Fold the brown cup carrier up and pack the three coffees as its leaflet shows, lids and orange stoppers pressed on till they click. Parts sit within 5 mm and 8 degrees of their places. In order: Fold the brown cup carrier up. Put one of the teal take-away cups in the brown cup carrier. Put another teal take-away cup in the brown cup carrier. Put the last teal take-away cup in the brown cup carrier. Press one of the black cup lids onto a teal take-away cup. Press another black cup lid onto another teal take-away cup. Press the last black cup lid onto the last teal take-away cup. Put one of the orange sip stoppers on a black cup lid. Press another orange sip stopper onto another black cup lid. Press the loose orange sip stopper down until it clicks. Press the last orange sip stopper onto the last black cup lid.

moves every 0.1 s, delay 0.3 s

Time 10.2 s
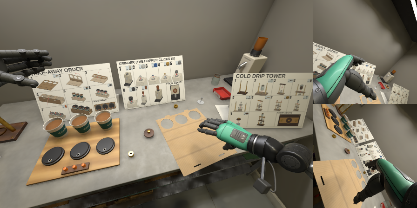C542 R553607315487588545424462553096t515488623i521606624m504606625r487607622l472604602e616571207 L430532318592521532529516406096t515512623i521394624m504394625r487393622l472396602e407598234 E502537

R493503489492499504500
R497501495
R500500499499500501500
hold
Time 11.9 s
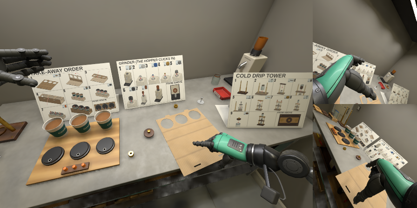C543 R546612303474594522428466560072t515488623i515605624m506543575r490540568l478539563e616570205 L430532318592521532530516406096t515512623i521394624m504394625r487393622l472396602e407598235 E502537

Lt508461502m499513502l496516506
Lt500460498m499517498l497516504
Lt500458489m500517497l499516503
Lt500460483m501517497l501516501
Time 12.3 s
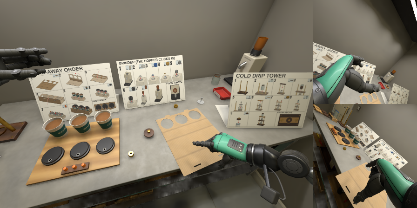C543 R546612303474594522428466560072t515488623i515606624m506543574r490540566l479539560e616570205 L430532318592521532530516406081t532495625i522389622m504410626r487389621l470409609e407598235 E502537

Lt500465477m501516495l503515500
Lt500470473m501515494l505514499
Lt500481478m501515493l505514497
Lm501514492l505514497
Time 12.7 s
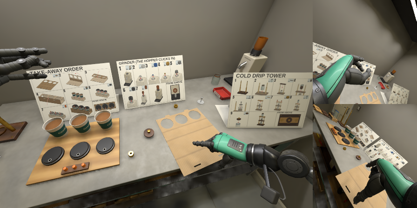C543 R546612303474594522428466560072t515488623i515606624m506543574r490540566l479539560e616570205 L430532318592521532530516406018t532442613i522388622m504430624r487389621l469430612e407598235 E502537

Lm500513491l505513495
Lt503499498m500512490l505513494
R500499500t500501500i500499500 Lt504499498m500511489l505512493
R499494509500502500500t500506502i500494502 L507506501500503503500t504499498m501510489l504512492
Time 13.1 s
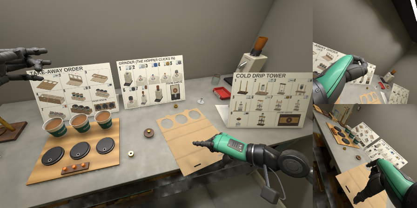C543 R546612303474594522428466560072t515488623i515606624m506543574r490540566l479539560e616570205 L430532318592521532529516406000t532418589i522388622m505450614r487389621l475448609e407598235 E502537

R497488522500505500500t500511501i500489501 L518515503499507506500t505500498m500509488l502510493
R495487537500509500500t500514500i500485498 L528527505499511509500t505500498m500508488l502507494
R494491547500512500500t500511498i500489496e492523538 L534537505499513511500t505500498m500507488l503503495
R494503541500511500500t500509493i500490489 L537542505500515513500t504499498m500505489l504500497
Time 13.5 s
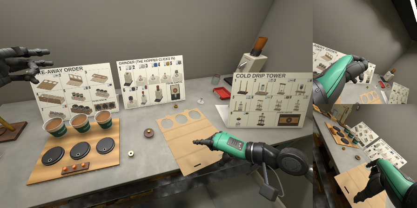C542 R546610305474594522429466562066t515491624i515602625m506543574r490540566l479539560e617570207 L432534318592524530526517405000t537417586i522388622m505464600r487389621l480464600e407598235 E502537

R495516527501507500500t500511486i500488485 L537544504501515514500t504499498m500502492l504499498
R499527500501501500500t500510485i500493489 L536544504502514514500t504499497m500500494l504498498
R503531474501494500500t500504491i501497493 L537544503503514514500t504499497m500498495l504498498
R506532459500490500500t500501498i500501500 L537543502504514514500t504499497m500498495l504498498
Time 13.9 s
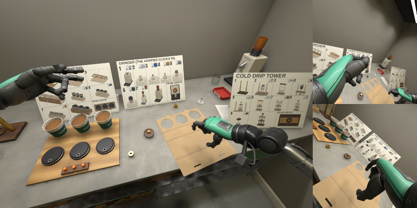C543 R544609321477594525438466571041t516508620i515583617m506543574r490540566l479539560e614577220 L446550319591539512505519402000t543416584i522388622m505472584r487389621l482472592e408599232 E502537

R507530457500489500500t500505499i500496499m500500499r500500499l500500499 L537543502505514513500t503499497m500498496l504498498
R506526466500492500500t500502498i500499499m500501500r499500500l499500500 L536544503505514513500t502499496m500498495l503498498
R504521477500494500500t500504499i500497499m500500499r500500499l500500499 L535544503506513514500t502499497m500498495l503498498
R502513488t500499499i500501500m500500501r500500501l500500501 L534542503508513514500t501500500m500497496l503498498e506502508
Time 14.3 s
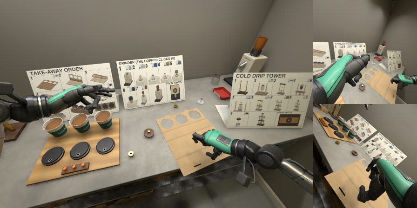C542 R545622312475594524432466565031t516515609i516578609m506543574r490540566l479539560e616574216 L461568320583556496481522404000t548415580i522388621m505470577r487389621l484473589e408599232 E502537

R500506495i500501500l501500500 L534540502509513513500m500497496l503498498
L534540501509513512500t500500501m500497497l503498497
R500500500 L533539500510512512500m500497496
L532538500511512512500m500497497l502498497
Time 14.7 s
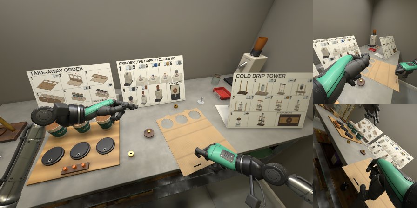C542 R546629303474594522428466560027t516518607i516576608m506543574r490540566l479539560e619568211 L475587320569571487458525413000t550414577i522387621m505467571r487389621l485473585e410600234 E502537

L531536499512512511500m500497497l502498497
L530535498513511510500m500496497l502498497
L529534498514511510500l502498497
L527533497514511510500l502499497
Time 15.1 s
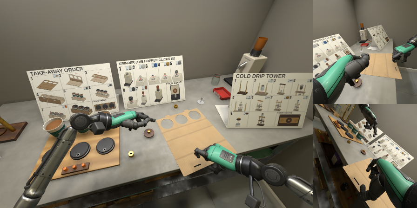C542 R546629303474594522428466560028t516517607i516577608m506543575r490540566l479539560e619568211 L488604320554583487439528426000t550414578i522387621m505463567r487389621l486473580e412601238 E502537

L526532497515510509500l502499497
L524531496515509508500l501498497
L522531495515509507500l501498497
L517527495513507505500l501498497
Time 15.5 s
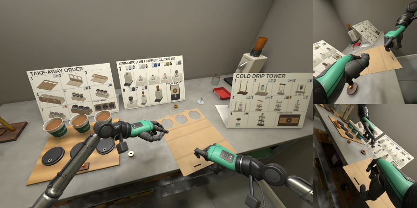C542 R546629303474594522428466560028t516517607i516577608m506543575r490540566l479539560e619568211 L500618320540592496424531443000t550414578i522387621m505460564r487389621l487472575e416602241 E502537

L512522497510505503500l501498497
L506514498506503502500l500498497e505503495
Ll500498497
L500501500l500498497
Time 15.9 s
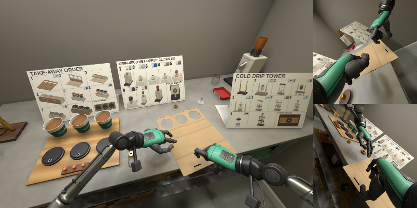C542 R546629303474594522428466560028t516517607i516577608m506543575r490540566l479539560e619568211 L508630319532594511415534459000t550414578i522387621m505459564r487389621l487471571e419603240 E502537

Ll500498496
hold
Ll500498497
L500500500l499498497
R499506500501499501500 L498509500l499498497
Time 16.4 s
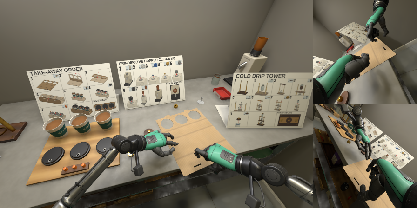C542 R546629303474594522428466560028t516517607i516577608m506543575r490540566l479539560e619568211 L509633318531594514414534462000t550414578i522387621m505459564r487389621l486468565e421604239 E502537

R498516501503499503500 L494521501500499500500l499498497
R497522501503499504500 L494529501l499498497
R496523502504499505500 L496530500l499498497
R497523501504500505500 L496528499l499498497
R498524500504500505500 L495525498l499498497
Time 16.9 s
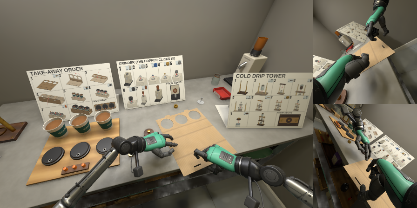C542 R546632303472593523428463559028t516517607i516577608m506543575r490540566l479539560e617570210 L508637319531594514414534461000t550414578i522387621m505459564r487389621l485465560e420604238 E502537

R497519507503500504500 L495522497r499502501l498498498
R493511518 L497518498r498508503l499498498
R494499520500500500500 L499515499497500504500i499507504r498516506l499499499
R497490513499500499500 Lr498518506
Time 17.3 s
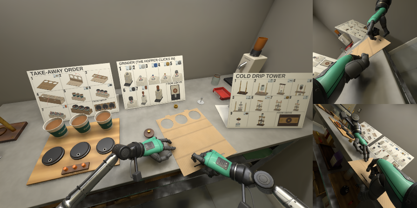C542 R545642304465589528431455557028t516517607i516577608m506543575r490540566l479539560e609581206 L507646319533593516415537461000t550414578i523382619m505459564r488384618l484462556e420604238 E502537

R500485505498500497500 Lr498517506
R500485501497500496500
R500484504497500496500
R498483508497500497500e514485515
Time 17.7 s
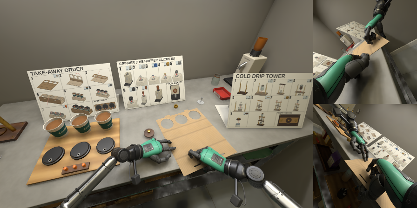C542 R542642310464589529431454556028t516517607i516577608m506543575r490540566l479539560e606585211 L506647319536592518417540462000t550414578i522379617m505459564r487382617l482461554e419604236 E502537

R497482511497500497500e511488516
R496482513497500496500
R495484514497501496500t500502499
R494486516497501496500
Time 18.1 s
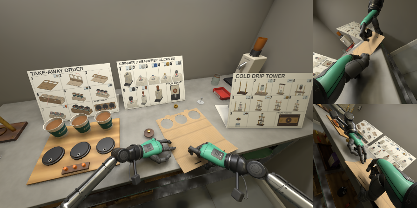C542 R542637311469592525429460558029t516516607i516577608m506543575r490540566l479539560e613579216 L506647319536592518416540462000t550414578i521379617m505459564r487383617l482461554e419604237 E502537

R493488517496500496500t500502498
R493490518496500496500t500502498
R496486511497500497500t500502498
R500479502497501497500
